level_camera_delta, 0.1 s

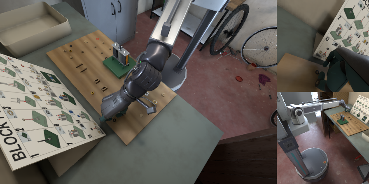R -44 490 159, -3 100 -2, -91 -4 -42, 3, tips 18 32 104, 19 63 104, 6 36 87, -9 31 78, -19 32 70. Base. Camera 1325, 9 86 50, 99 -11 0

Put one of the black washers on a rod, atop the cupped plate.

R501503499500500500501t500500500m500500501r500500499l500500500 B500500500
